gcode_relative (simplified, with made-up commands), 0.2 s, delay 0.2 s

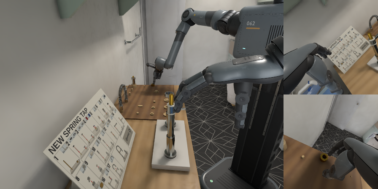R 216 -705 68, 18 -15 -97, -70 -71 -1, 28, tips 17 16 124, 26 76 125, 6 44 75, -13 40 66. L 717 188 386, 15 -21 -97, -55 79 -26, 96, tips 17 13 122, 29 -106 123, 6 -107 125, -18 -107 121. Base. Camera 983 374 570, -46 -78 -42, -85 53 -6

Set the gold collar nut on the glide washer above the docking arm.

T1 G91 G1 X-1.5 Y-2.0 Z-1.0 A-0.2 B0.3 C-0.2 S28.1
